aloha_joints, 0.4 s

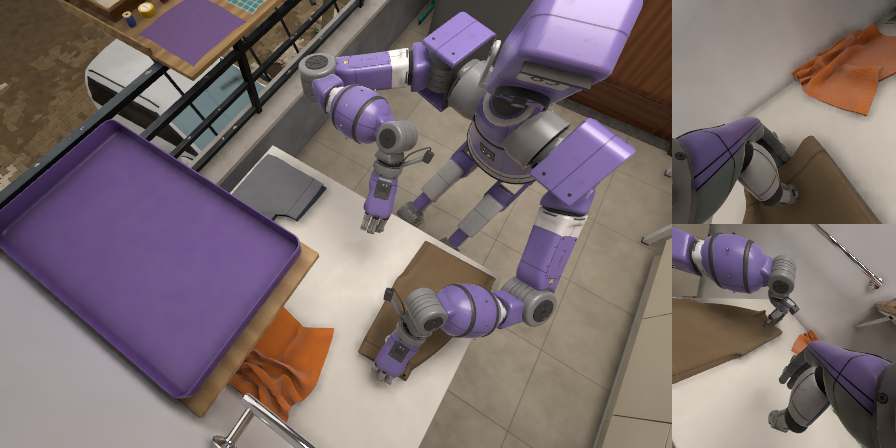R joints 114 42 -76 138 60 -83 55, 414 -33 942, 5 -7 -100, 79 61 -1, 40, tips 15 19 124, 21 74 125, 4 75 126, -13 75 121. L joints 69 31 -30 99 18 -92 47, 602 231 817, -1 1 -100, -94 -34 0, 35, tips 14 -21 125, 21 -71 125, 4 -70 125, -12 -70 121. Torso joints 349. Base. Camera 716 198 1739, -24 -32 -92, -79 62 -1
[1.210, 0.547, -0.529, 1.734, 0.308, -1.598, 0.818, 0.36, 0.014, -0.021, 0.125, 0.021, -0.071, 0.125, 0.004, -0.070, 0.125, -0.012, -0.070, 0.121, 1.996, 0.728, -1.327, 2.401, 1.045, -1.455, 0.959, 0.42, 0.015, 0.019, 0.124, 0.021, 0.074, 0.125, 0.004, 0.075, 0.126, -0.013, 0.075, 0.121, 0.349, 0.000, 0.000, 0.000]

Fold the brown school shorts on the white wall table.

[1.190, 0.552, -0.531, 1.754, 0.300, -1.596, 0.828, 0.20, 0.015, -0.029, 0.125, 0.021, -0.063, 0.125, 0.004, -0.062, 0.126, -0.012, -0.063, 0.121, 1.996, 0.727, -1.327, 2.397, 1.046, -1.454, 0.956, 0.42, 0.015, 0.019, 0.124, 0.021, 0.074, 0.125, 0.004, 0.075, 0.125, -0.013, 0.075, 0.121, 0.349, 0.000, 0.000, 0.000]
